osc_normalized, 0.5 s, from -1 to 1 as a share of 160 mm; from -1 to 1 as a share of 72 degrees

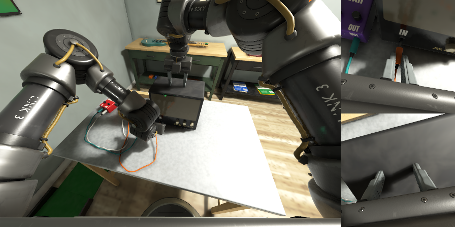R 615 -30 252, 1 0 -100, -22 -98 0, 59. L 510 71 50, 64 -15 -75, -23 -97 0, 12. Base. Camera 129 1 550, 69 0 -72, 0 -100 0

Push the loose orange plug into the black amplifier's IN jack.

[0.000, 0.000, 0.000, 0.000, 0.000, 0.000, -0.09, 0.080, -0.020, 0.004, 0.000, 0.000, 0.000, 0.99, 0.000, 0.000, 0.000]
